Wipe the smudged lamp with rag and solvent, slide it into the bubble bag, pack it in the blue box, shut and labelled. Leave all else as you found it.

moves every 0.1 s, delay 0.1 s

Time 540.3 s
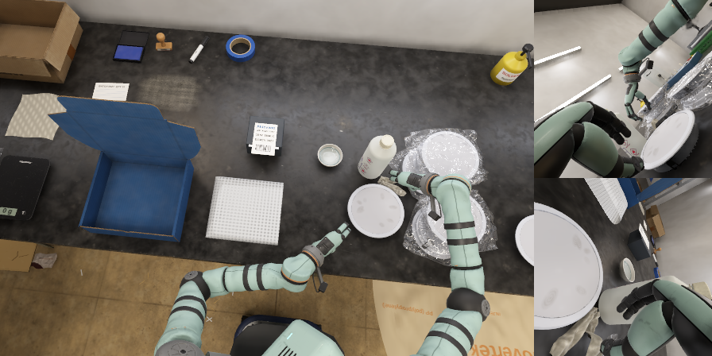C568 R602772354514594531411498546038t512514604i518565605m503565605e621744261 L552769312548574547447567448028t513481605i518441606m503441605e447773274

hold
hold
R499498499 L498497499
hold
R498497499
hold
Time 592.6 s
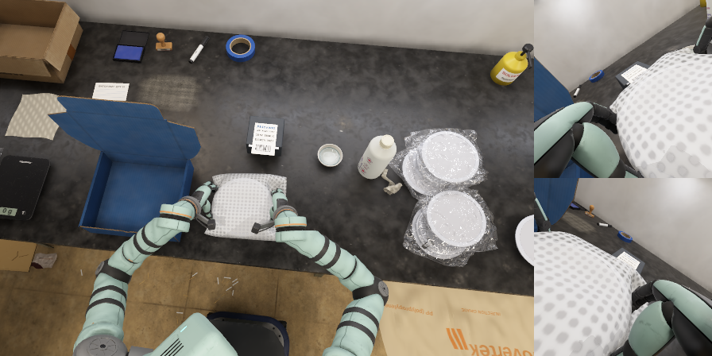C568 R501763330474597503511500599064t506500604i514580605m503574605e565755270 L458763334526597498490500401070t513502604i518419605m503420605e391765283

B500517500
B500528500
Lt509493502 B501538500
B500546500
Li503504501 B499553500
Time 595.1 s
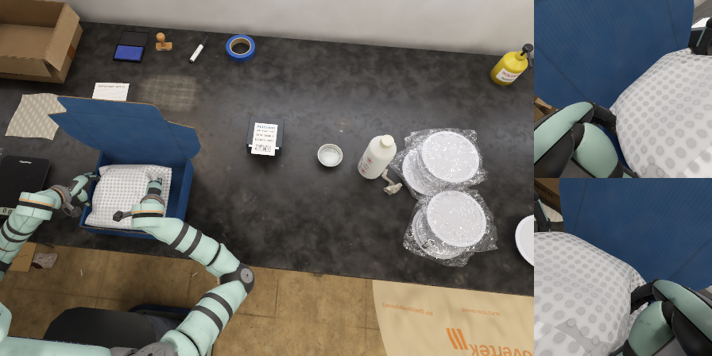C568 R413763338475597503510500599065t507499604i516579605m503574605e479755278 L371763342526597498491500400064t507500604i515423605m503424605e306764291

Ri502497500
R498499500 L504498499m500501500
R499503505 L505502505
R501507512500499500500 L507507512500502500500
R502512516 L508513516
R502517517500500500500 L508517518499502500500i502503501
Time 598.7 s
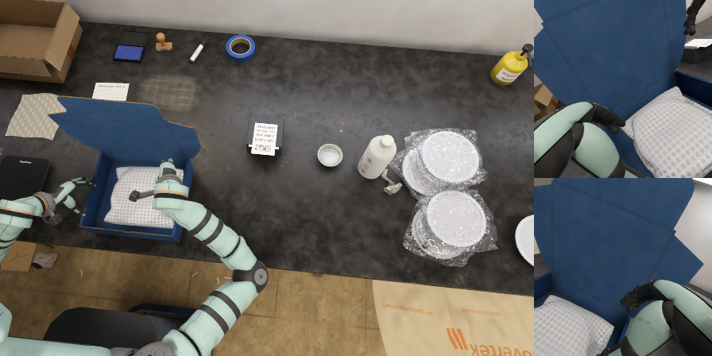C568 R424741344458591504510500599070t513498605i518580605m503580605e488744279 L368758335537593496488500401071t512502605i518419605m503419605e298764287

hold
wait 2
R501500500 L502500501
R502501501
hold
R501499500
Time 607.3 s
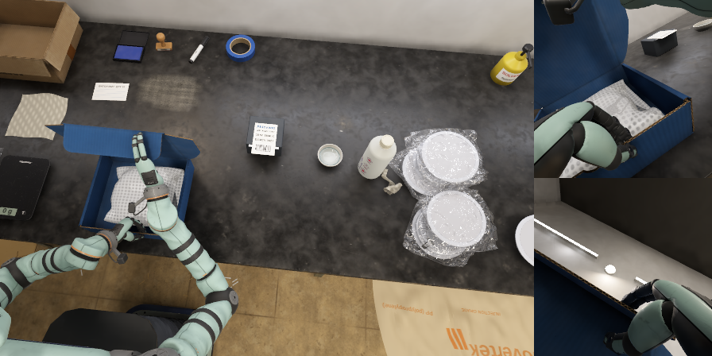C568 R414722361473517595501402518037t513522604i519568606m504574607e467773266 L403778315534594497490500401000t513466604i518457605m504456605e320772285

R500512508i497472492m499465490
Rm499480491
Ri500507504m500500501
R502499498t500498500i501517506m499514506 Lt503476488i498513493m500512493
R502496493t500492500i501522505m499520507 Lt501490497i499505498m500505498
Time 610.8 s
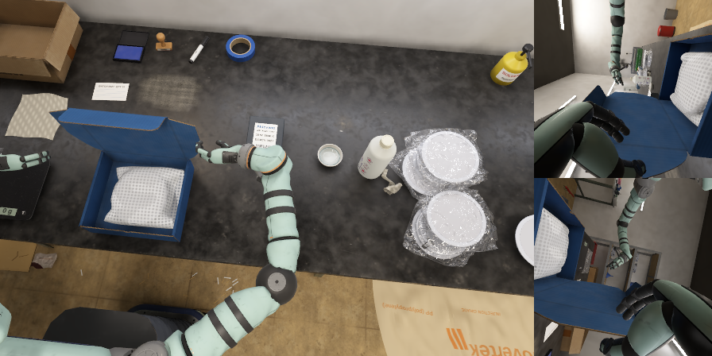C568 R459727365450548572413470460037t513515604i518563605m504564605e503712272 L337738362542568561410540517036t513485604i517437605m503437605e265734280

R499501512510491489500 L497491516512513504500
R499501512510491489500 L500492516512513504500
R499500511510491490500 L502492516513512504500
R500499507506494493500 L504492517513512504500
L505491517512512504500
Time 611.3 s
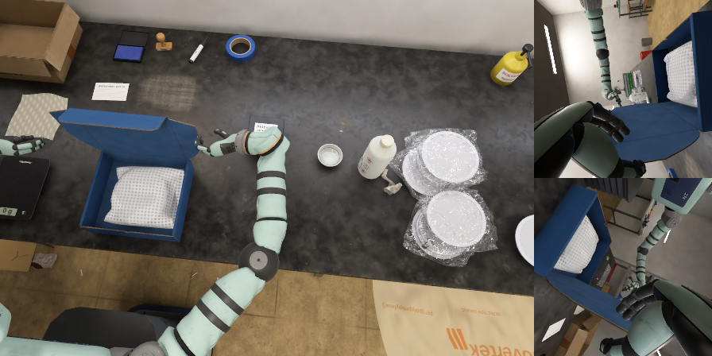C568 R458728371446544572419498441037t513515604i518563605m504564605e493710283 L335734372553556563416526548036t513485604i517437605m503437605e275735291

R501499500 L506491517512512505500e527491524
L506491517512512505500e531489524
L506491518512512504500e535484524
L505491518512511504500e536478522
L504495510507507503500e523483514
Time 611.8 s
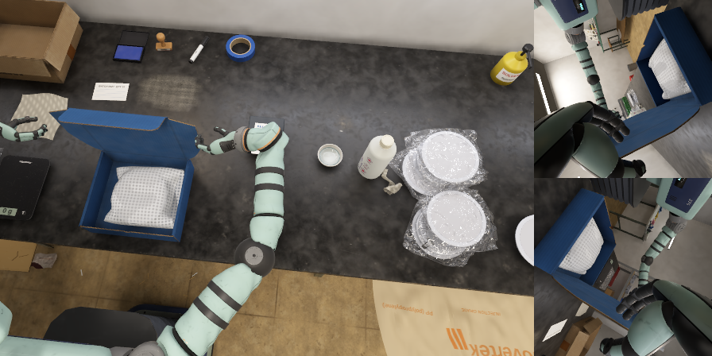C568 R458728372446544572420501440037t513515604i518563605m504564605e492709285 L337730381564547561428509569036t513485604i517437605m503437605e292728305

L503498502502502502500e507494504
L501498500
hold
hold
hold
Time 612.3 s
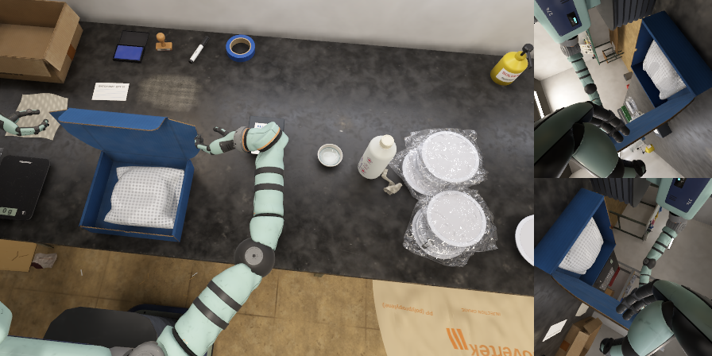C568 R458728372446544572420501440037t513515604i518563605m504564605e492709285 L338728385568543559435500576036t513485604i517437605m503437605e299724309

hold
L501498498
L500498497
hold
hold
hold
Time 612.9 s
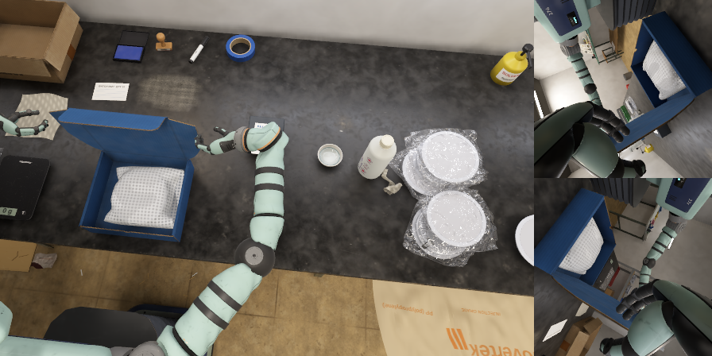C568 R458728372446544572420501440037t513515604i518563605m504564605e492709285 L338728384568544559435500576036t513485604i517437605m503437605e298724308

R492499501 L511498499
R483499502 L520498499
R481499503 L523499499
R481499503 L522499499499500500500
R481499503499500501500 L522498499
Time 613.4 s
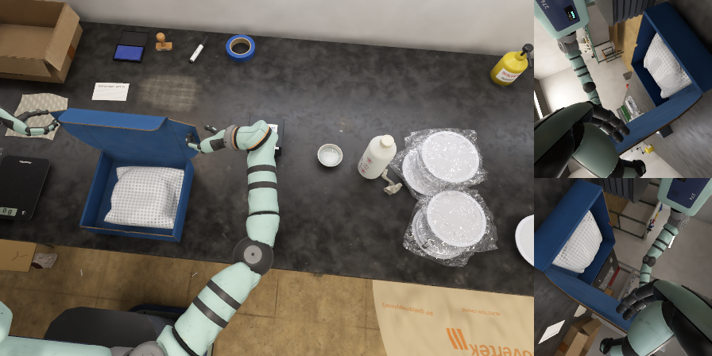C568 R451728373446544572420501440037t513515604i518563605m504564605e491710285 L345728385568544559435500576036t513485604i517437605m503437605e300726309

R482499503 L521498499
R489499501 L514498499
hold
hold
hold
hold
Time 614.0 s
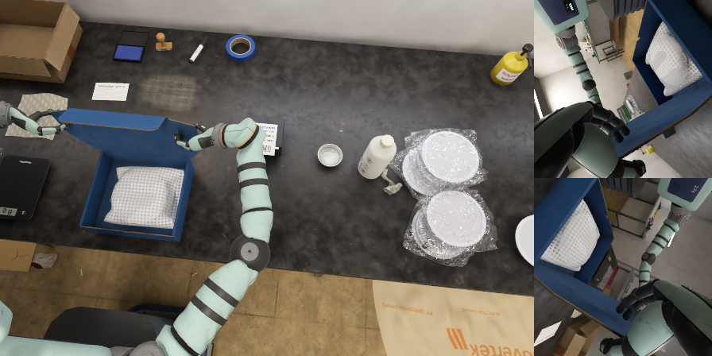C568 R444728375446545571420499440037t513515604i518563605m504564605e489710287 L353728385568544558435501576036t513485604i517437605m503437605e304727310

R501499500
Rt500505500i500496500m500496500 Lt500495501i500505500m500505500
hold
Ri500496500m500496500 L501499498i500505500m500505500
Rt500504500i500496500m500496500 Lt500495500i500505500m500505500
Ri500496500m500496500 Lt500495500i500505500m500505500
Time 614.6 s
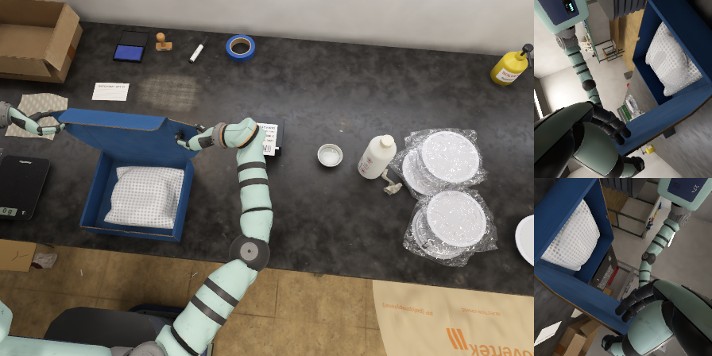C568 R444728375446545571420499440028t513519604i518559605m504560605e489710287 L353728385568544558435501576027t513481605i517441605m503442605e304727310

Rt500503500i500496500m500496500 Lt500495500i500505500m500505500
Rt499503500i500496500m500496500 Lt500495500i500505500m500501500
Rt499498500i500496500m500496500 Lt500500499i500505500
Ri500496500m500501500 Li500506500
Ri500495500m500501500 Li500506500
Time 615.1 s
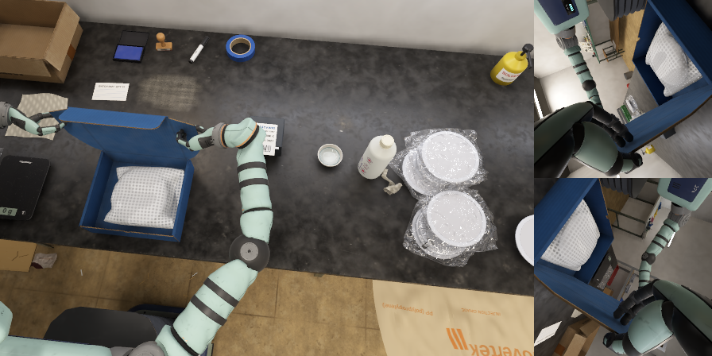C568 R444728375446545571420499440021t513521604i518553605m504555605e489710287 L353728385568544558435501576017t513477605i517449606m503444606e303727310

Ri500495500 Li500506500
Ri500495500 Li500504499m500501499
Ri500495500 Lt501487497i500508496m500505498
Ri500495500 Lt502475491i499515492m500509496
Rt501506499i500497498m500498499 Lt503468486i498519489m501510496
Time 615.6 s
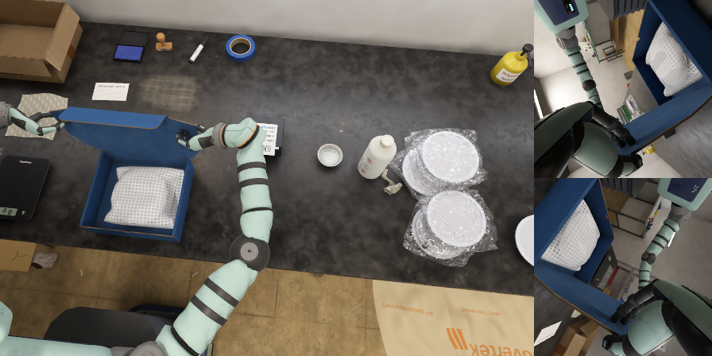C568 R444728375446545571420499440020t512519604i518547605m504556605e489710287 L353728385568544558435501576015t513478604i518455606m503446605e304727310

Rt501509499i500496498m500497499 L501498499500500500500t503474488i498519489m501509496
Rt501511498i500496498m500496499 Lt503478490i498521489m500509497
Lm500508497
Rt500509498i499494498m500497500
Rt500509498i499493497 Li498520488
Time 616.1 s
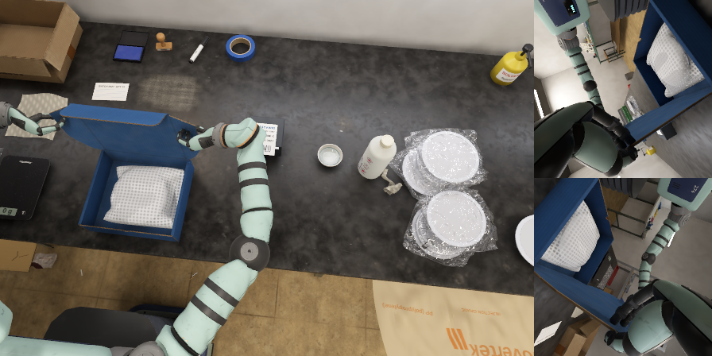C568 R444728375446545571420499440011t513524603i518543604m504552604e489710287 L353728384569544558435501576003t513469602i518456605m504451604e304727310

Rt500509498i499492497m500498500
Rt501510498i499490496m500498499
Rt501511497i499489496m500497499
Rt501513497i498489495
Rt501514496i498488494m500497499
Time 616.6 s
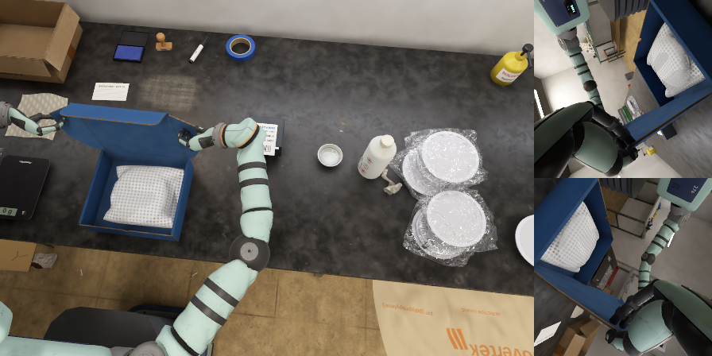C568 R444728375446545571420499440007t513526603i518542605m504549604e489710287 L353728384569544558435501576002t513469602i518457604m504451604e304727310

Rt501514496i498487494
Rt502514495i502486493m500498499
Rt502515495i500485493m500498499
Rt502516495m500497499
Rt502517494i498484492
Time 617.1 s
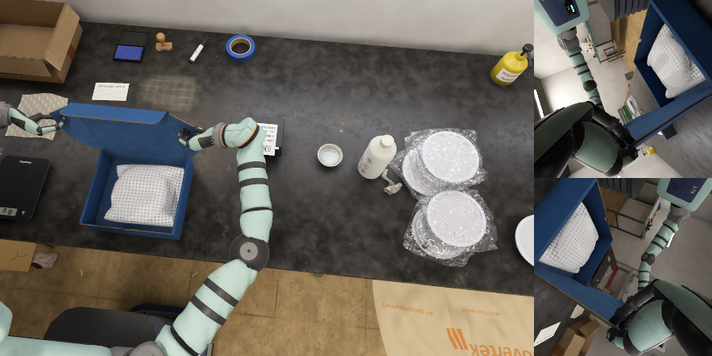C568 R444728375445545571420499439004t513528603i518541605m504547603e489710287 L353728384569544558435501576002t513469602i518457604m504452603e304727310

hold
Rt502519493i497483491m500496498
Ri498482490
Rt502520492i498481490m500495498
hold
Rt503522491i498480489m501494497
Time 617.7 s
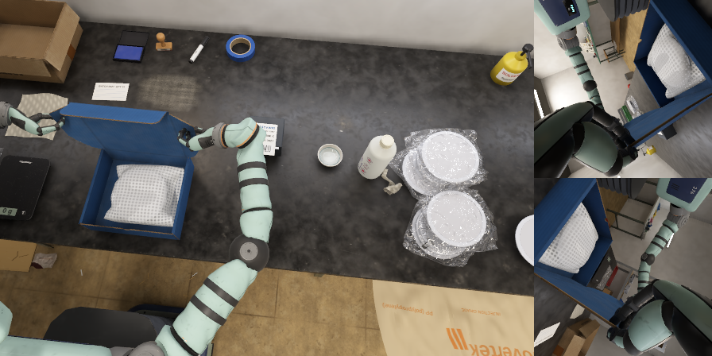C568 R444728374445545571421499439003t513529603i518541605m503547603e489710287 L353728384569544558435501576002t513469602i518457604m504452603e304727310

Ri498479488
Rt503523490i498479487
hold
Rt503525489i498478486
hold
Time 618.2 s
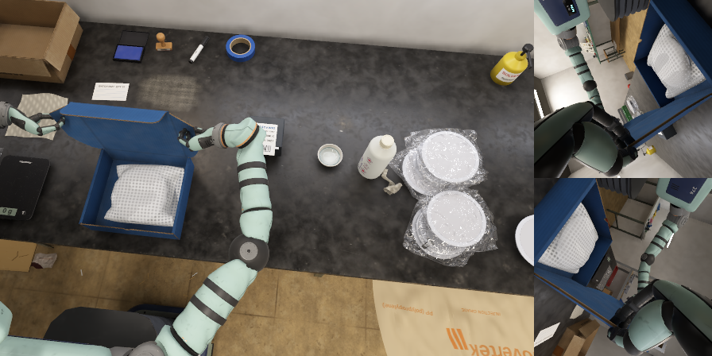C568 R444728374445545571421499439002t513529603i517541605m504546603e489710287 L353728384569544558435501576001t513469602i518457604m504452603e304727310

hold
R500500497501505499500 L501499496500496501500
R497500491501509499500 L502499491500492501500
R494499487500513499500 L504499487500487500500
R493499487500517499500 L505499485500484500500
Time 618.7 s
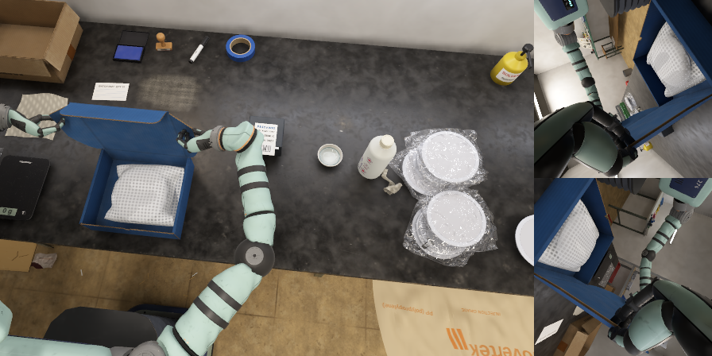C568 R443728374448545573418500443001t512530603i517541605m504546603e493710283 L353728384566545560432501574001t513469602i518457604m504453603e300731308

R492499487500519500500 L506499485500482501500
R491499488500519500500 L508499486500482500500
R490499489501518500500 L509498487501482500500t503484493i499513493m500502499
R489499490501518500500 L511499487501482500500t502486494i499512494m500501499
R489499492500516500500t504525488i497477486m500495498 L511499488501485500500t503483493i499514493m500502499
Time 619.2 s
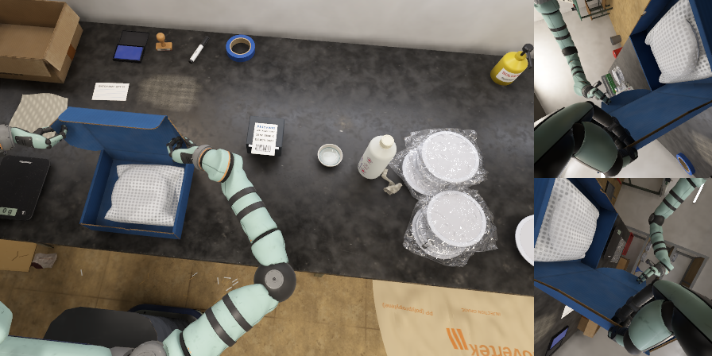C568 R439728367478545587403501475000t512530603i517540604m504544602e504706272 L355728376540545580411500545001t513469602i517458604m504453603e290742298

R491499494501512500500 L510498491501488500500t503480491i499516492m500502499e493501494
R487501495500509500500 L509499493500490500500t503477489i499517490m500503499
R488500495500509500500t504527488i497477486m499497500e468432507 L509499493500491500500
R490500495500511500500e449419509 L510499493500489500500t503475488i498520490m500505499
R494498497500514499500e441429508 L512500493501487500500
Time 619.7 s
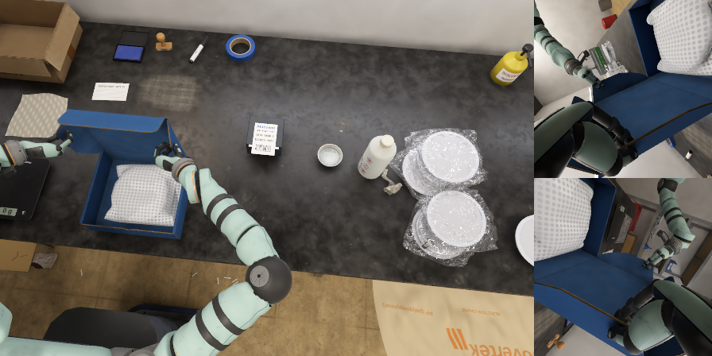C568 R432729363498544590400499498000t513530603i518539604m504541602e497682271 L359728372520544588403500523000t513469602i518459604m504456602e287744295

R494498496502515498500e445449507 L514501491502486500500t503474487m500505498
R491500494503515498500i497475484m501498498e453467508 L515502488502486500500i498521488
R490504486505513498500e467482508 L513505482505489500500
R490509477508510498500e485497508 L508509475508492499500
R492514472509506498500e502512510 L504514471509495499500
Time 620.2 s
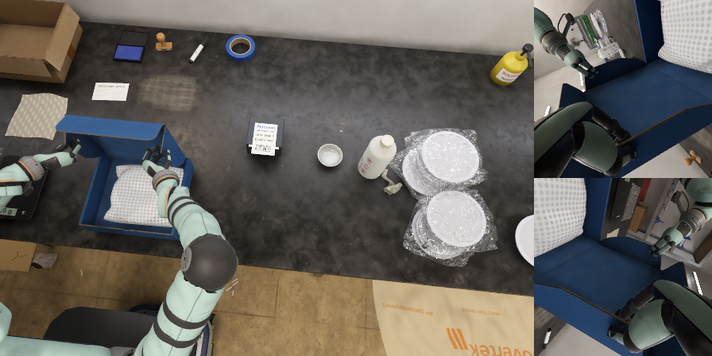C568 R427730359520540590403499523000t513531603i517540605m504542602e474659275 L365730366499539592400501499000t514468603i517459605m504457602e292750295

R495517471509502498500e514524511 L501517470509497500500
R496520472510500498500e518533514 L499520472510499500500
R497522474510500498500e521541515 L499522473510500500500
R497524476510499498500e521549515 L498525476509500500500
R498527477510498498500e518551514 L498527478509501500500
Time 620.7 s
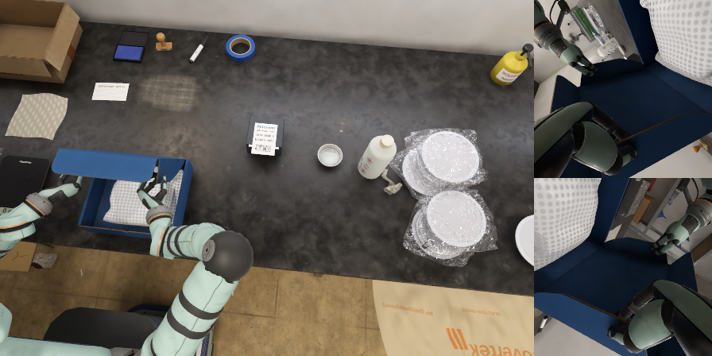C568 R424739343526522594404496528000t513531603i517540605m504541602e483674280 L364738349495521598400505494000t514468603i517458605m504458602e290767279

R500528479509497497500t503526487m500499500 L497528480509503501500
R500528482509496497500 L497529483509504501500t502475488i498522487
R500529485509496497500e505542508 L497530486509504501500
R502530487508496496500e505542504 L496531489509503502500
R503530490508495496500e505537501 L496530492508504503500
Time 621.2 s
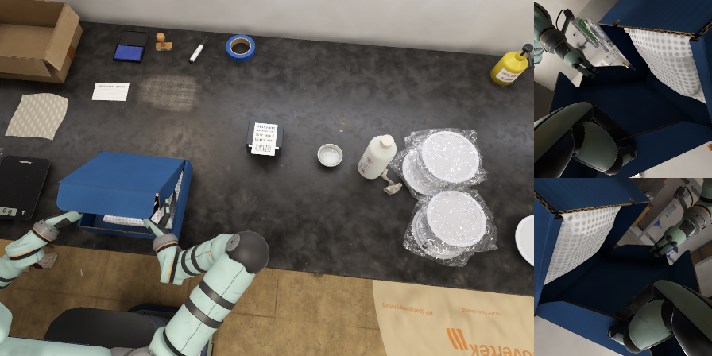C568 R424752332522503598403495522000t513531603i517540605m504541602e489698286 L362752338501503600400506501000t514468603i517458605m504458601e285776255

R503527492507494496500e504531499 L497527494507505503500
R503522495505495495500e504522498 L497522497505505503500
R503517498503495496500e503515497 L497517499504504503500
R502511499 L498511501
R501506501500499498500 Lt501476488
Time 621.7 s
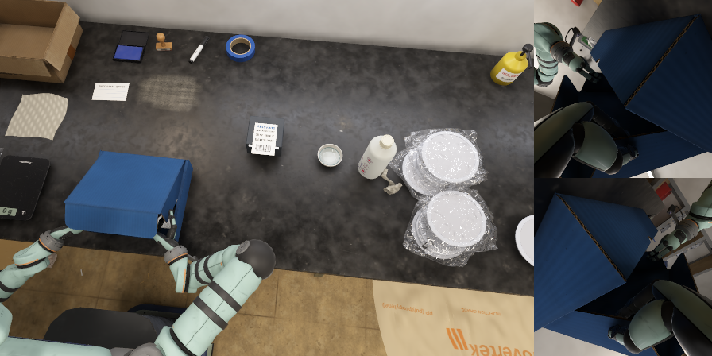C568 R425764327512490599401499512000t512531603i517540605m504542602e492713284 L360764334510489599401502511000t514468603i517458605m504458601e281777244

L501502502499500501500
hold
R501501502499500500500t503523490i497477486m500499500 Lt500479491i498520489
R501501501t501511496i499489495m500499500 Lt500490496i499510496m500501499
Rt500499500i500501500m500501500 L501500501t501500500i500499500m500499500
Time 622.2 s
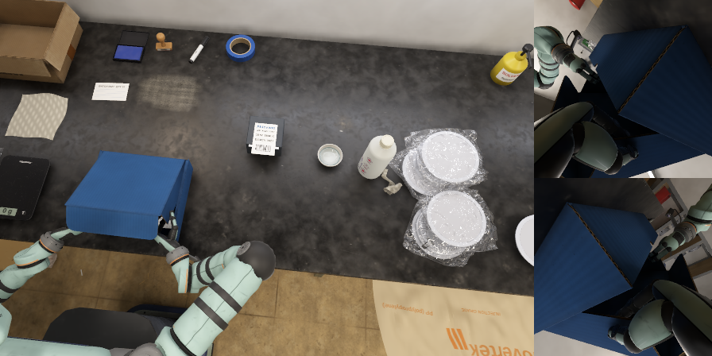C568 R425765327511489599401500511000t512531603i517540605m504542602e492714284 L360765333511489599401501511000t514468603i517458605m504458601e281776243

R501501500 L501500500t500501500
R501501499t500499500i501501500m500502500 L501500500t500501500i500498500m500498501
R501500490497496498500t501499500i500502500m500503500e507494495 L499500494498503502500t500501499i500498499m500497500
R501498477492490496500t501497500i500504500m500504500e514486486 L497499487496507505500t500502499i500496500m500496500
R500496471491487494500t501490500i500516501m500511502e518481481 L495498480494510506500t500508500i500485500m500488502
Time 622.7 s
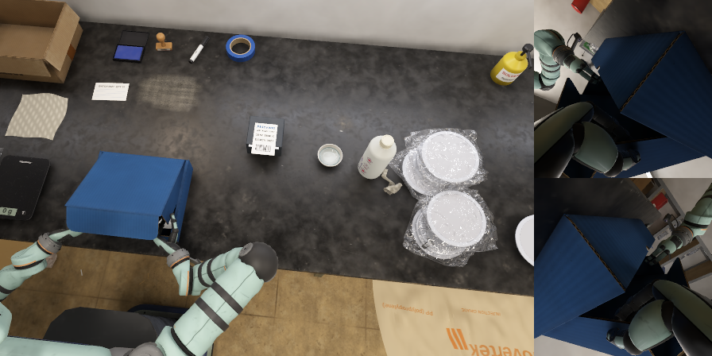C568 R424766323507493600400503507004t512527604i517542605m504545602e494713283 L359766331514491599401499514005t514473604i517456605m504455601e278775244

R501496470491487494500t500485500i500519500m500517502e519481478 L492497475493512507500t499516501i500482501m500482504
R515495478490491499500t500483500i500521500m500516502e527482464 L485497478491511506500t499519501i500479500m500483503
R534491489491497504500t500483501i500519500m500517502e534482446 L477495486490508504500t499518501i500480500m500480502
R545487499492502507500i500514500m499515501e532484436 L467492498488503500500t500511500
R547485507492505509500t500495500e523487439 L457490511487498497500t500505500m500491500
